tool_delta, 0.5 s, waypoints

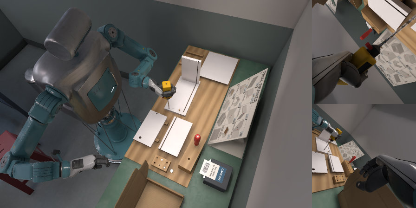R -318 867 243, 42 90 9, 88 -43 21, 23, tips 15 28 124, 24 66 125, 6 66 125. L 4 914 655, 97 3 25, -25 5 97, 0, tips 20 -55 100, 21 -53 114, 5 -42 99. Base. Camera 1172, -9 85 52, 99 11 0

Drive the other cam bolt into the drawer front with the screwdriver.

R500500500500500500501t500500500 L519517508493500500500t505477478i499515491m501510487 B500500500
